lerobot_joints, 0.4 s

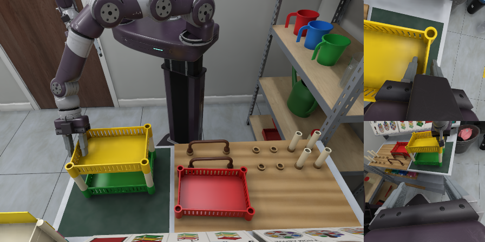R joints 53 16 38 129 69 53 3, 281 -205 325, 41 70 -59, 82 -56 -10, 94. L joints -28 73 -2 73 125 -34 -73, 595 24 181, 41 30 -86, 55 -83 -3, 36. Torso joints 891. Base. Camera 813 590 803, -59 -38 -71, -52 86 -3
{"right_j1.pos": 53.2, "right_j2.pos": 16.3, "right_j3.pos": 37.8, "right_j4.pos": 129.0, "right_j5.pos": 69.4, "right_j6.pos": 53.0, "right_j7.pos": 3.1, "right_grip.pos": 100, "left_j1.pos": -27.6, "left_j2.pos": 73.2, "left_j3.pos": -1.8, "left_j4.pos": 73.0, "left_j5.pos": 125.0, "left_j6.pos": -33.9, "left_j7.pos": -72.9, "left_grip.pos": 38, "t1.pos": 890.8, "forward.pos": 0.0, "left.pos": 0.0, "turn_left.pos": 0.0}

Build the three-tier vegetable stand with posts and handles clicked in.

{"right_j1.pos": 53.3, "right_j2.pos": 16.3, "right_j3.pos": 37.8, "right_j4.pos": 129.1, "right_j5.pos": 69.4, "right_j6.pos": 53.0, "right_j7.pos": 3.0, "right_grip.pos": 100, "left_j1.pos": -28.8, "left_j2.pos": 67.8, "left_j3.pos": -1.0, "left_j4.pos": 78.3, "left_j5.pos": 124.8, "left_j6.pos": -34.2, "left_j7.pos": -71.4, "left_grip.pos": 46, "t1.pos": 890.9, "forward.pos": 0.0, "left.pos": 0.0, "turn_left.pos": 0.0}
